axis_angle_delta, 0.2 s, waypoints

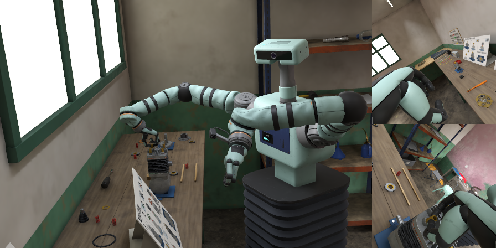R 387 -515 221, 0 0 -100, -99 15 0, 0, tips 15 30 90, 16 48 92, 5 37 53. L 549 403 413, 41 11 -91, -44 -85 -30, 13, tips 14 -21 91, 14 -57 91, 6 -36 62. Base. Camera 1076 1280 886, -42 -86 -28, -89 45 -7

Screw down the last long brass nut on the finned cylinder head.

right position: 0.1 0.0 -0.1; rotation: 0.00 0.07 -1.00 0.7; gripper: 0.0; thumb: 0.3 1.9 -1.2; index: 0.4 -2.0 -1.5; middle: 0.0 0.0 0.0
left position: 0.1 0.0 0.0; rotation: 0.60 0.80 0.04 0.1; gripper: 1.3; thumb: 0.0 0.0 0.0; index: 0.0 0.0 0.0; middle: 0.0 0.0 0.0
